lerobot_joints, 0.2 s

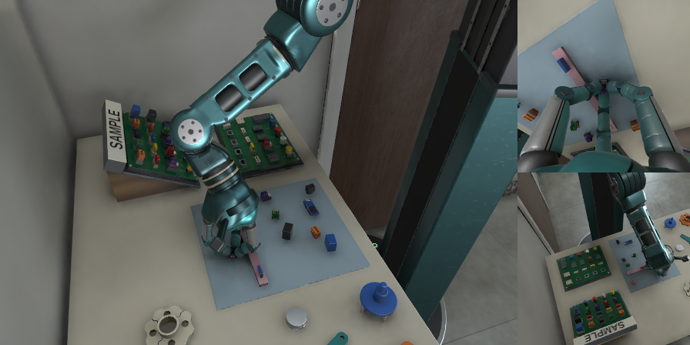R joints -32 25 34 37 -80 53, 350 245 786, 0 0 -100, 82 -57 0, 7, tips 0 -13 152, 12 7 152, -8 5 151. Torso joints 839. Base. Camera 274 686 1370, 5 -74 -67, -100 -6 0
{"j1.pos": -31.8, "j2.pos": 25.4, "j3.pos": 34.0, "j4.pos": 37.1, "j5.pos": -80.2, "j6.pos": 53.2, "grip.pos": 5, "thumb_x.pos": 0.0, "thumb_y.pos": -12.7, "thumb_z.pos": 152.4, "index_x.pos": 11.9, "index_y.pos": 6.9, "index_z.pos": 152.4, "middle_x.pos": -7.9, "middle_y.pos": 4.5, "middle_z.pos": 151.0, "t1.pos": 838.6, "forward.pos": 0.0, "left.pos": 0.0, "turn_left.pos": 0.0}

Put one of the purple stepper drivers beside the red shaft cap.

{"j1.pos": -31.4, "j2.pos": 18.9, "j3.pos": 50.8, "j4.pos": 36.9, "j5.pos": -87.5, "j6.pos": 57.3, "grip.pos": 0, "thumb_x.pos": 0.0, "thumb_y.pos": -4.8, "thumb_z.pos": 149.3, "index_x.pos": 0.9, "index_y.pos": 1.9, "index_z.pos": 147.4, "middle_x.pos": -2.1, "middle_y.pos": 1.7, "middle_z.pos": 147.6, "t1.pos": 838.6, "forward.pos": 0.1, "left.pos": 0.0, "turn_left.pos": 0.0}
